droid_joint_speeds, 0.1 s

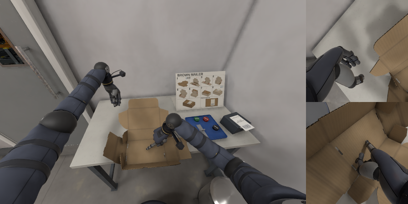R joints 30 27 -41 113 45 -96 -48, 448 -123 802, 25 -36 -90, -6 92 -39, 0, tips 31 83 87, 27 150 88, 6 40 64, -10 38 58, -21 38 55. L joints 78 10 -47 41 54 -102 12, 651 150 958, -57 3 -82, -81 18 56, 31, tips 15 -25 124, 21 -70 125, 4 -72 125, -12 -73 122, -28 -75 109. Torso joints 659. Base. Camera 133 -12 1381, 76 -11 -64, -14 -99 0

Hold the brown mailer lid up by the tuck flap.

[0.00, 0.00, 0.00, -0.01, 0.00, 0.01, -0.01, 1.00, 0.000, 0.000, 0.000, 0.021, 0.000, 0.001, 0.000, 0.000, 0.000, 0.000, 0.000, 0.000, 0.000, 0.000, 0.000, 0.04, -0.43, -0.02, -0.26, -0.09, 0.06, 0.25, 0.63, 0.000, 0.000, 0.000, 0.000, 0.000, 0.000, 0.000, 0.000, 0.000, 0.000, 0.000, 0.000, 0.000, 0.000, 0.000, 0.001, 0.000, 0.000, 0.00]
